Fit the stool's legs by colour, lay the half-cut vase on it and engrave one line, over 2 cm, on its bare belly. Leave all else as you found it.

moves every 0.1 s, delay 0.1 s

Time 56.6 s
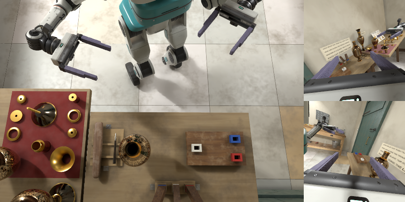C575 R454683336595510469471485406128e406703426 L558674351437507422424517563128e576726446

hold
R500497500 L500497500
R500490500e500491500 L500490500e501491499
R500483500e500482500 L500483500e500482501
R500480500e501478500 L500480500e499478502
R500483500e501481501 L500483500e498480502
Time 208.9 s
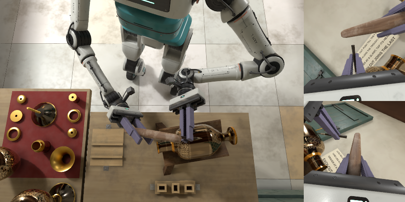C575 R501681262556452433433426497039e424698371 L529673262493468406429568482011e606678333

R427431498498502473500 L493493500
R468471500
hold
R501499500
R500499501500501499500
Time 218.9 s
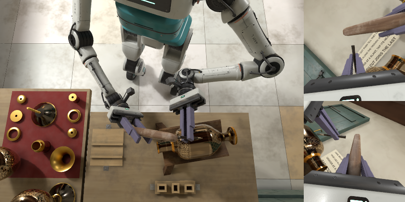C575 R483665262541437434416445501038e420698373 L527672262492467406429568482011e606679333

R497496500
hold
hold
R498497500499500499500 L504503501
R507504501499500502500 L508506501499500500500
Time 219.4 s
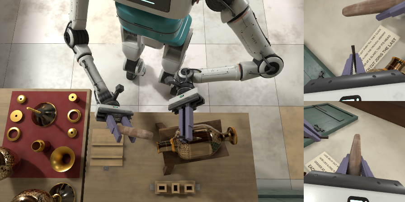C575 R480663263540436435415447500038e419698373 L527671262492466406429568482011e606679333

R555550501501498522500 L506505500
R588584502503496536500
R517517500501499507500
R431432498498503471500 L500501500
R430435499498502473500
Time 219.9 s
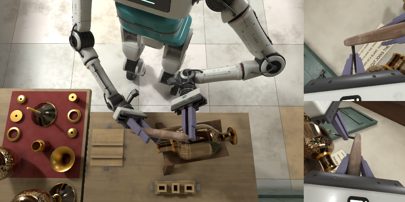C575 R493674263550443435424435499038e422698372 L530673262492466406429568481011e608678334

R483486501500500495500
R555551501502498523500
R590585502503496538500
R518517500500499507500
R432434498498503472500
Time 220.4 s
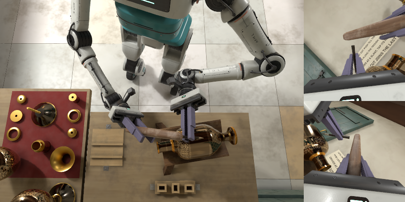C575 R501682263558450436433426498039e425698370 L530673263493466406429568481011e608678334

R430435498499502474500
R484485500500500495500
R556552500502498523500
R590585502503496538500 L500500499
R517517500500499507500 L497497499
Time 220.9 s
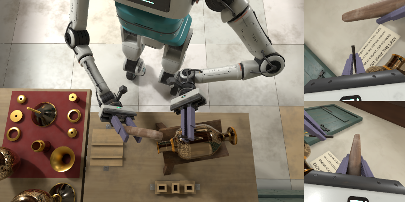C575 R497678263556448435430429497038e425697370 L529673263492466406429568481011e607678334

R433435498498503472500 L492494500
R430434499498502474500 L493494500
R472474501499500491500 L498497501
hold
hold
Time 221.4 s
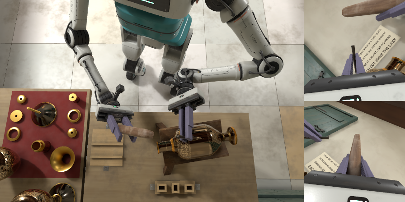C575 R481663263540435436415447500038e420698373 L528672262492466406429568482011e606679333

hold
R498497501499500498500 L504503501
R507503500500500501500 L508506501
R555550500502498522500 L506504500
R587584502503496537500
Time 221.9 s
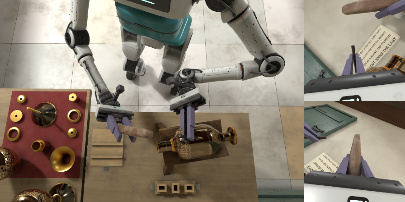C575 R485666263543437436418443500038e422697371 L530673263491465407429568481011e608678334

R517517500501499507500 L501501499500500500500
R431432498498503471500
R430435499498503474500
R483485501500500495500
R556551500502497523500
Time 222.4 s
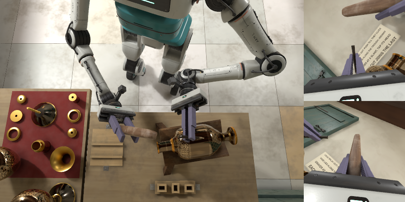C575 R481663263540435436415447501038e420698373 L530673263491465407429568481011e608678334

R590585501502496537500
R518517500500500507500
R432434499499503472500
R430435499499502475500 L497500501
R483485500500500496500
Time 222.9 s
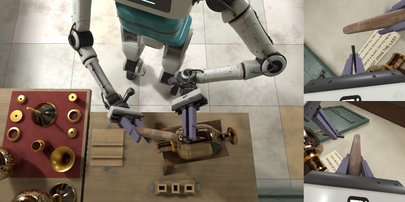C575 R483665263542436436416445501038e420698373 L530673263491465407429568481011e608677334

R556552500502498523500
R591586502503496537500 L501500499
R518517500500499507500 L498497499
R433435499498502473500 L492494500
R430434499498502475500 L492494500
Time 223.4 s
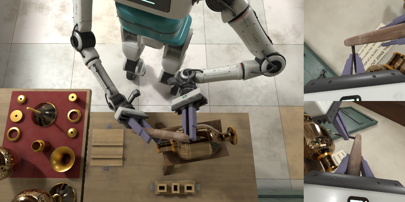C575 R494675263551443435425434499038e422698372 L530673263492466406429568481011e607678333

R472475501499500491500
R498497500
R501499499
hold
hold
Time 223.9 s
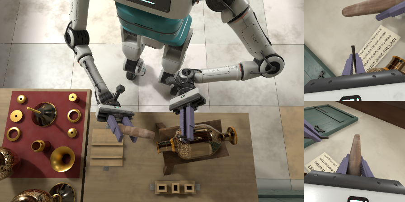C575 R481663263541435436415447500038e420698373 L528671263491465407429568482011e607678333

R500499500499500499500 L504503500
R509507501499500503500 L506506501
R557552501502498523500 L505504501
R588584502503496537500 L502501500
R518516500501499507500
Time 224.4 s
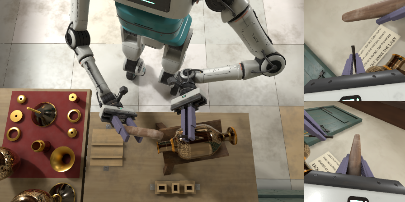C575 R491672263550442436424435499038e422697371 L530673263491465407429568481011e608678334

R432434498498503472500
R427433499498502473500
R479481501499500493500
R553548500502498522500
R589584501503496537500
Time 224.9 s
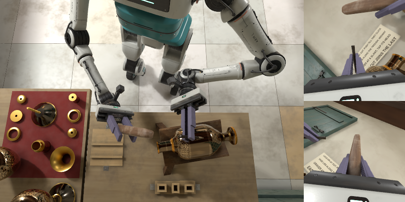C575 R485666263544436437418443500038e422697371 L530673263491465407429568481011e608678334

R517517500501499507500
R431433498498503471500
R431436499498503474500
R486487501500500496500
R558554500502497524500
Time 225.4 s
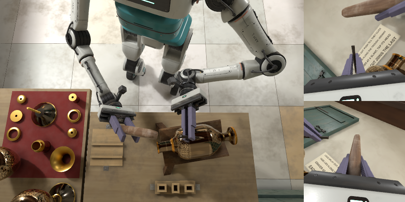C575 R481663263541434436415447501038e420698372 L529673263491465407429568481011e608678334

R590586501503496538500
R517516500501500507500 L497497500
R434435500498503473500 L492494500
R430434499498502474500 L493493500
R472474501499500490500
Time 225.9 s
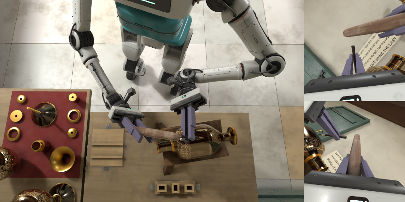C575 R489669263546439436420440500038e423698372 L529672263492466406429568481011e607678333

R497496500 L501500500
hold
hold
hold
R492495510493502506500
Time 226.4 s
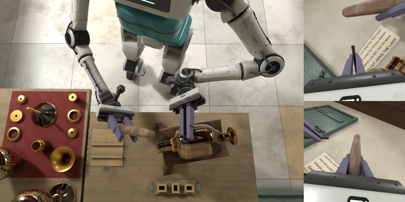C575 R482663263541434437415447501038e420698373 L528671263491465407429568481011e607678333

R482489521486503513500
R475485529481504518500
R472483533479505520500
R472484534477505521500
R473486533477504522500
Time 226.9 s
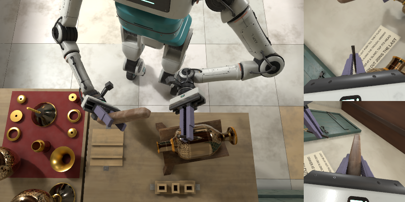C575 R472657275554432451432430522038e406694376 L528671263491465407429568482011e607678333

R477491531477503522500
R482496528477503522500
R489503523477502522500
R494509519477501522500
R500516516478500522500
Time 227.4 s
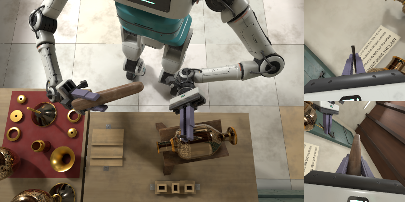C575 R460655292581447477469427561038e389680380 L528671263491465407429568481011e607678333

R506522512478499523500
R511528508478498523500
R515532505479498523500
R516534504479498523500
R514533503479497523500
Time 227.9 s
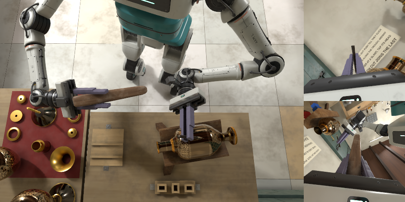C575 R465670297598481495495451587038e388672374 L528671263492465407429568481011e607678333

R510531502478496522500
R506528502477495521500
R501524501476493519500
R498520501476492518500
R493515500475491516500
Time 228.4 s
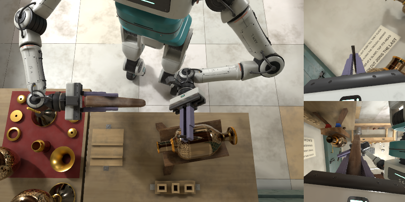C575 R469686298598521504497493600038e389665368 L528671263492465407429568481011e607678333

R489511499474490515500
R485507499474488514500
R482504499475487513500
R478501497475486511500
R477500496475485511500
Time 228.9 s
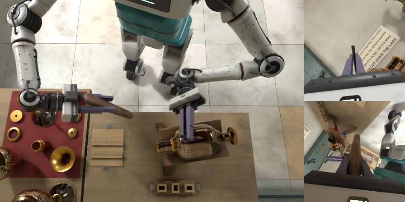C575 R461690297587549507472537589038e388657366 L528671263491465407429568481011e607678333

R478503494475485512500
R479507491475486514500
R481512488475487515500
R482517485475488516500
R484521481475489517500
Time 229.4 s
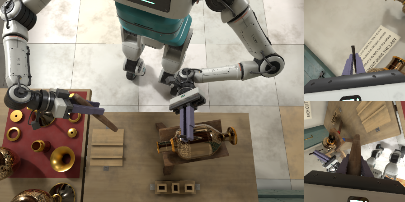C575 R450695292570572499439560553038e386652366 L528671263491465407429568481011e607678333

R485525478476491518500
R487529476476492518500
R489533473476493519500
R491537471476495520500
R493535471477496519500
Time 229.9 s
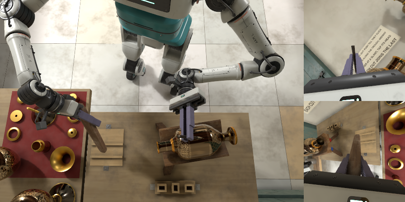C575 R442711279543586472414548514038e385654368 L528671263491465407429568481011e607678333

R497521482486498511500
R500506494495500503500
R500500500
R500500501500500500500
R499503498498500502500e500497499 L500498499500501500500
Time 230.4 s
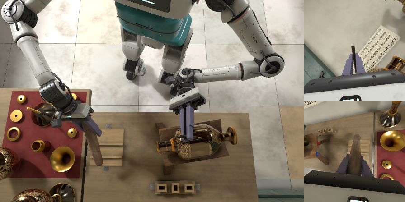C575 R441719273532585458407537505038e386656368 L528671263491465407429568481011e607678333

R496517486490499509500 L498487497
R494531474481497516500 L494477492502503499500
R494537469477496519500 L481484476508510497500
R495536470477496519500 L469496461514516495500e506473487
R497538478482497515500 L463503453517519494500
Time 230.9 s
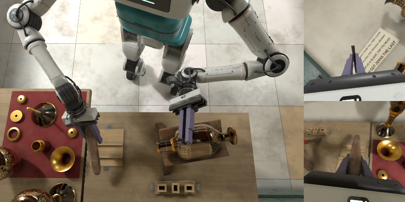C575 R438732262515576436401513493038e391664366 L522665255481474405430571494011e609670329

R499541487489498509500 L461507452518521494500
R499533495495499504500 L461509453519520494500
R499521499498500501500 L461512454520517494500
R499510500 L461519458521510494500
R499504500500500500510 L462527462522502493500
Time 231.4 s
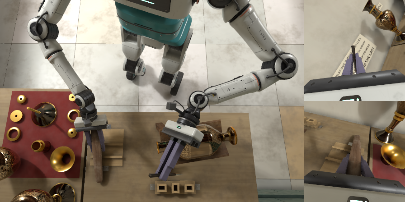C575 R438748257508567426401500489038e397675367 L503669231451506413442572538011e605662321

R499502501500500500503 L466536470522492492500
L472544479521483491500
L478548490518478491500
R500500500501500500518 L484547497516475491500
L488546502514473491500
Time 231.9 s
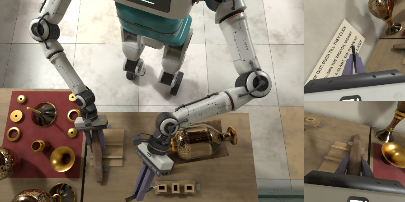C575 R438749257508567426401500489041e397676367 L486691217474547416440560552011e568659303

L490545506513473491500
L495546514513473493500
R500499501 L502547524514473496500
R499488506 L511545536513476500500
R497474512e482485507 L517541544511480504500
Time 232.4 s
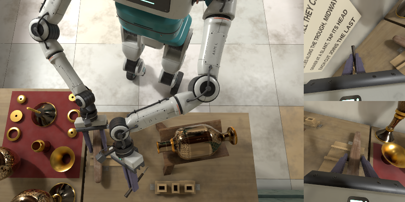C575 R438748257508567426401501489056e396675368 L483716225521569430424556533011e536665305

R487462513501500501500e475473508 L511537548511482510500
R476455510503499502500 L497534548511482515500
R468453506505497502500 L474527540511484519500
R465453503506495502500 L453520529510486521500
R468450503505493501500 L441514522509487522500
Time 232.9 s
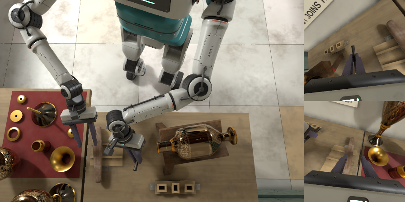C575 R427726262508571430401498487056e382656372 L480734248519587454405529514011e533674310

R474449505504492499500 L440513517508489522500
R482458505503493499500 L456520511505493516500
R490470504501495499500 L476530506502497509500
R496484502501497499500 L490528501500499504500
L497519499
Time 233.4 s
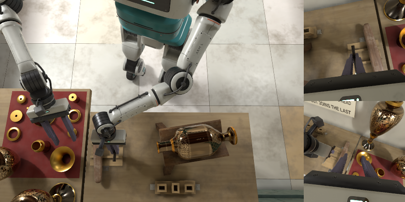C575 R416704265517574435403500475056e377645378 L457746255500594465400500501011e521676317

L500509499
R500500500 L500503500500500500519
Re500495499 L501500500500500500500
L500499500
hold
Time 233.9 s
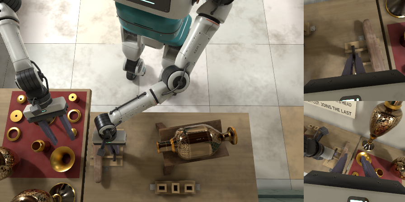C575 R416704265517574435403500475056e377644378 L457750255500594465400500501011e521677317

hold
hold
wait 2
L500485506
L501469510498499500514e516496491
L506458506489497500500e523499490
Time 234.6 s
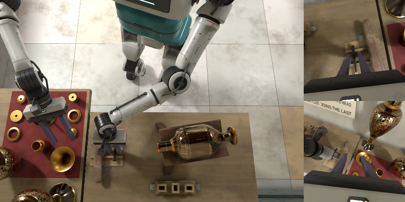C575 R416704265517574435403501475056e377643378 L457745257499593464400500501030e524676315

L512452502480495500529
L519451502477496500500
L526452504479501500530
L534458513490511500500
L538465520502520498500
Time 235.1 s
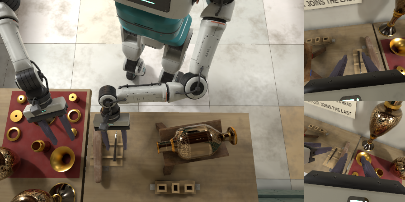C575 R416704265517574435403501475056e377643378 L466719260498576435400498500060e545678309

L533475520507520497500
L523483515507515497500
L512491508505508498500
L504497502
hold
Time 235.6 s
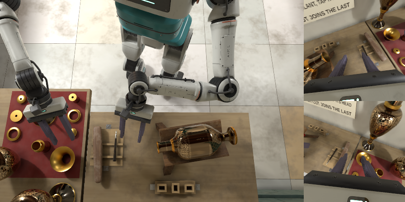C575 R416704265517574435403501475056e377643378 L479709268484582445404500527060e562674307

hold
hold
hold
hold
hold
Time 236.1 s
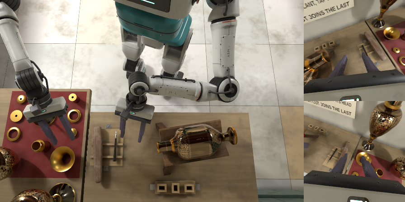C575 R416704265517574435403500475056e377643378 L479709268485582445404500526060e562674307

hold
hold
hold
hold
hold
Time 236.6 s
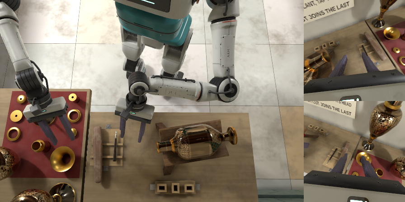C575 R416704265517574435403500475056e377643378 L479709268485582445404500526060e562674307

done
